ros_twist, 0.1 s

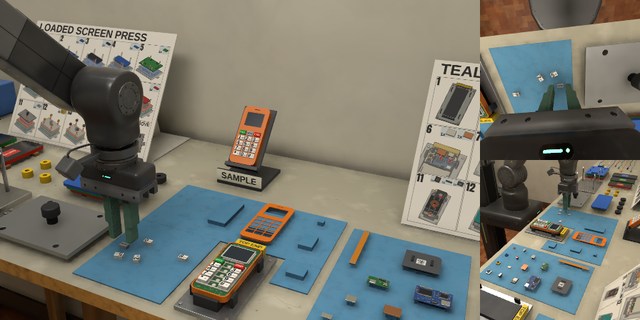R 399 -91 30, 0 0 -100, 5 100 0, 22. Camera -156 -531 454, 84 36 -40, 40 -92 1

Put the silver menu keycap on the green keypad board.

twist: {linear: {x: 0.000, y: -0.001, z: -0.032}, angular: {x: 0.00, y: 0.00, z: 0.00}}
gripper: {position: 0.022}
